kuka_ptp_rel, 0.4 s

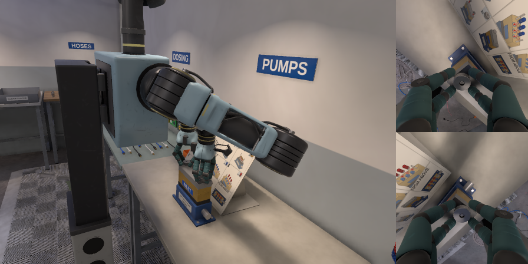R joints 61 37 -91 133 -119 93 55, 272 -72 977, 0 0 -100, -75 -66 0, 21, tips 18 -18 131, 19 19 131, -19 19 131, -19 -19 131. L joints 75 34 -102 133 -114 84 60, 271 64 976, 0 0 -100, 75 -67 0, 21, tips 19 18 131, 19 -19 131, -19 -19 131, -19 19 131. Torso joints 805. Base. Camera -144 -723 1410, 48 82 -32, 87 -49 5

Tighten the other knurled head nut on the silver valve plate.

R: PTP_REL {A1 6.02, A2 -0.45, A3 -5.49, A4 -0.05, A5 2.10, A6 -4.17, A7 -43.12}
R: GRIP(19.2)
R: SET_thumb({thumb_x -0.5, thumb_y 2.3, thumb_z 0.5})
R: SET_index({index_x 0.0, index_y -2.3, index_z 0.0})
R: SET_middle({middle_x 0.0, middle_y -2.9, middle_z -0.3})
R: SET_ring({ring_x 0.0, ring_y 2.9, ring_z -0.4})
L: PTP_REL {A1 -5.83, A2 0.76, A3 4.77, A4 0.09, A5 -2.47, A6 3.94, A7 42.81}
L: GRIP(19.0)
L: SET_thumb({thumb_x 0.0, thumb_y -2.5, thumb_z 0.0})
L: SET_index({index_x 0.0, index_y 2.4, index_z 0.0})
L: SET_middle({middle_x 0.0, middle_y 2.5, middle_z 0.1})
L: SET_ring({ring_x 0.0, ring_y -2.2, ring_z -0.2})
SET_torso({t1 1.0})
